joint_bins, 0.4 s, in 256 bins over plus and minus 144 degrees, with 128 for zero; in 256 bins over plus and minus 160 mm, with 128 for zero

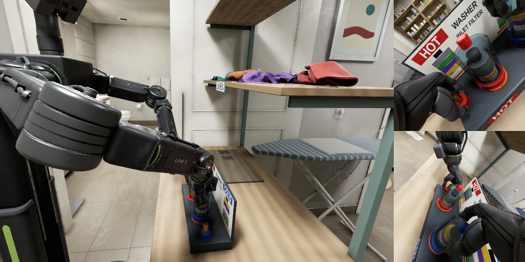R joints 81 57 -111 99 96 -28 -24, 503 -201 116, 0 0 -100, 53 85 0, 50, tips 13 9 105, 20 71 105, 6 71 105, -8 34 48, -18 34 43. L joints 79 14 -122 91 31 -55 101, 515 -3 52, 0 0 -100, -99 17 0, 20, tips 13 -23 104, 20 -55 105, 5 -56 105, -9 -35 48, -18 -35 43. Torso joints 808. Base. Camera 366 -721 493, 21 94 -27, 98 -21 2

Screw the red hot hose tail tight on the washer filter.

124 130 131 136 89 124 180 112 129 128 129 128 128 128 128 128 128 128 129 127 128 129 128 132 130 123 128 127 145 115 15 128 125 126 127 129 127 128 129 128 128 127 127 128 128 128 128 128 128 128
